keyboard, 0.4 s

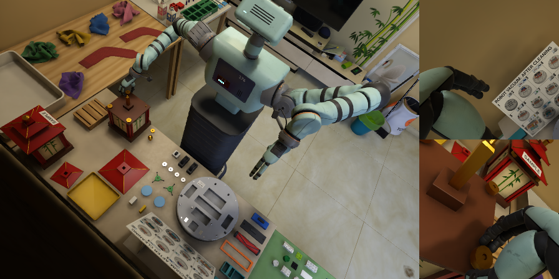R -208 1127 902, 0 100 0, -80 0 -59, 31, tips 13 17 104, 20 60 105, 5 61 105. L 322 679 325, -1 100 0, 60 1 80, 81, tips 13 10 103, 18 -89 104, 3 -90 105. Base. Camera 1320, 19 85 50, 98 -22 0

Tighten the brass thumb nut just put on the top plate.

R> d2 f2 s5 k1 q29 z2 index 0 1 0 L> a1
